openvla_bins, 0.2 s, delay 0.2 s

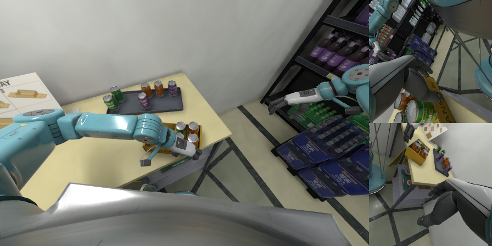R 431 -39 545, 0 57 82, -94 -28 19, 67, tips 15 6 125, 21 88 126, 4 88 125. L 3 134 503, 1 49 87, -99 -9 6, 60, tips 15 -9 125, 21 -85 125, 4 -84 125. Base. Camera 1420, 0 -56 -83

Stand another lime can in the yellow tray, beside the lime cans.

128 128 128 128 128 128 178 128 128 128 128 128 128 128 128 128 129 128 138 129 130 131 160 128 128 128 128 128 128 128 128 128 128 128 128
